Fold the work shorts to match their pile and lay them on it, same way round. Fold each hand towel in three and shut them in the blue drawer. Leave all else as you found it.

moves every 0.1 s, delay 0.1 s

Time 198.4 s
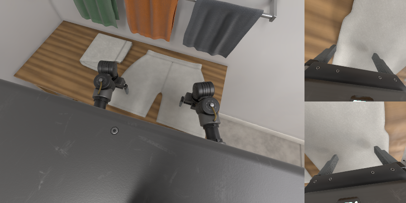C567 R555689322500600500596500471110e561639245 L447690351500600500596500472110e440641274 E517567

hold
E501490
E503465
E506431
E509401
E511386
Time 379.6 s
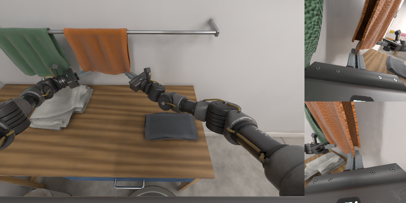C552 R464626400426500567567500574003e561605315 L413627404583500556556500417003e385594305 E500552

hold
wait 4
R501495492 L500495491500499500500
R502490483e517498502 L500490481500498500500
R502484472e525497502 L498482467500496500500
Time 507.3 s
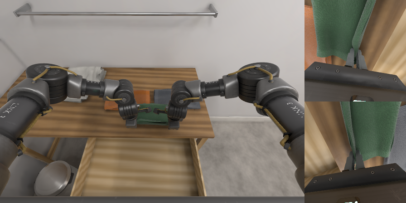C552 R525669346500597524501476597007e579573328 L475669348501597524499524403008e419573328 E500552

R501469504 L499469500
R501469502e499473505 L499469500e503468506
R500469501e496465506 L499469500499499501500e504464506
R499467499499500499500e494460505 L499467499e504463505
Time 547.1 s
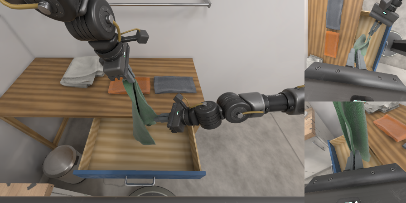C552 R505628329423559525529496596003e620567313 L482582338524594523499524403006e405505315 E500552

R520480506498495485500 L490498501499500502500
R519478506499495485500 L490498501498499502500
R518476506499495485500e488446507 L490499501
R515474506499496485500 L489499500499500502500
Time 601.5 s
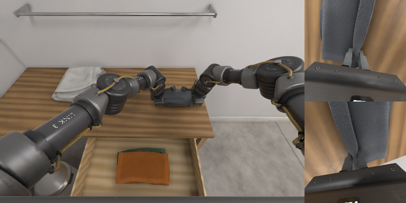C552 R561674385497597525501476597013e591570327 L514674384519595524499524403017e471582320 E500552

R501506503499500500494 L499504502499499500491
R501505502499500500494 L499505502
R501505502500500500494 L499506501499500500493
L499505501500500500493
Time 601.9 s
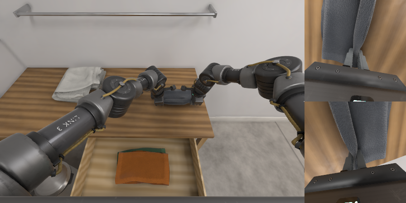C552 R561673385497597524501476597012e591570328 L514674385519595524500524403013e473582319 E500552

R501506501 L498505500500500500493
hold
hold
L498505500499500501500
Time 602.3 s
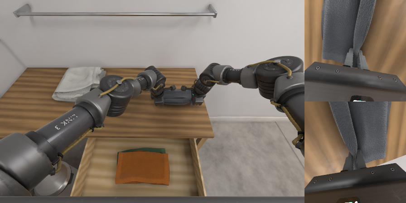C552 R561673385497597525501475597012e592570327 L514674385520595524500525403013e470581321 E500552

hold
hold
hold
R501503502498500500500 L498502501
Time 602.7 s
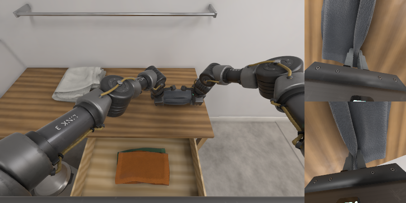C552 R561673385497597525501475597012e591570327 L514674385519595524499525403013e471582320 E500552

R501499502 L498498501498500500500
R501494502 L499493502
R500490501498500501500 L499489503498500501500
R500487501 L500486502498500501500
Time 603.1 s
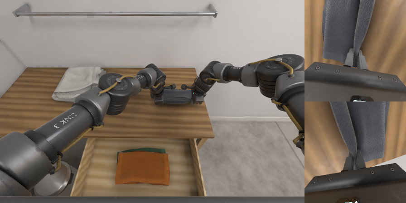C552 R561671385496597523501477597010e592567326 L514671384519596522499523403011e470579320 E500552

R500484500498499501500 L501483501
R500483500498499501500 L501483501499499500500
R499484500 L500485502498499500500
R499487501499500501500 L500488502
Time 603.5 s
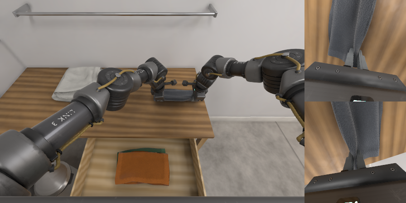C552 R561665385495598521500479598010e593563327 L514664385519596520500520402011e472575321 E500552

R499491500 L500491501
R500496500499500501500
L500498500
R500500500
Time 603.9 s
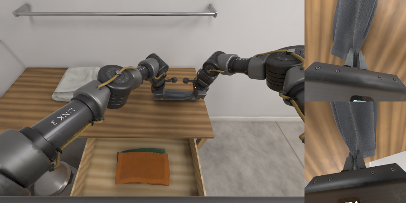C552 R560662385494598520501480598010e593562327 L514662385519596519500520402011e471574321 E500552

hold
hold
hold
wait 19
R500492500 L500492499
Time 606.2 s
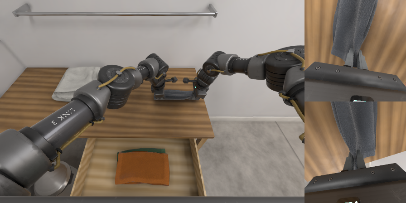C552 R561662385494598520501480598010e593562327 L514662385519596519500520402011e472574321 E500552

R499483499 L499484499499501499500
R499473498499500501500 L498473499
R497468496 L498469497
R497466496499500501500 L498466496499500499500
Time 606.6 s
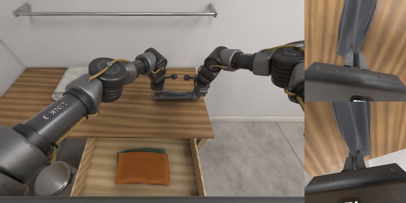C552 R560653385493598519501481598010e596556326 L514653385520596519499519402011e464567326 E500552

R496469495e505476499 L498469494
R496474494498500501500 L497474494498501499500
R495479493 L496479493
R493483490 L493482490e479485507
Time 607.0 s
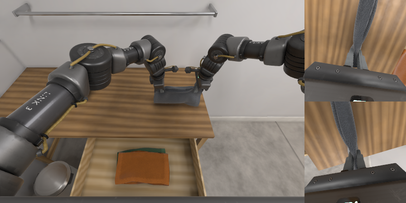C552 R559642382492598518501482598010e598548326 L513642383521596517499517402011e457560329 E500552

R490485486499499501500 L490486487e475486507
R487486481 L487487481499500501500
R483487477499500501500 L484488477
R481491473 L481490473499500501500
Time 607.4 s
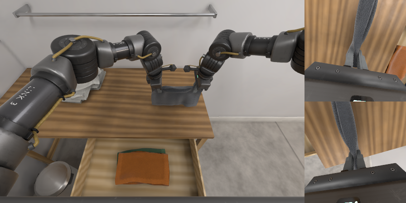C552 R554638375491598517500483599010e600545325 L508638376520597516499517401011e445556331 E500552

R480491473499500501500 L479492473499499501500
R479493472 L479494472499499502500
R479496472 L479496472
R480498474499500501500 L480497474499500501500
